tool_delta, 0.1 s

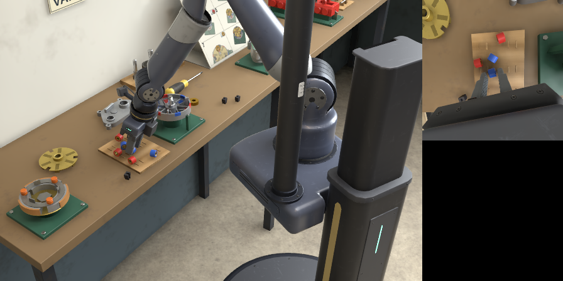R -226 861 1182, -29 95 14, 43 0 90, 25. Base. Camera 894, -1 58 81, 100 1 0

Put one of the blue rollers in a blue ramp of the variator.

R500500500500501500475 B500500500
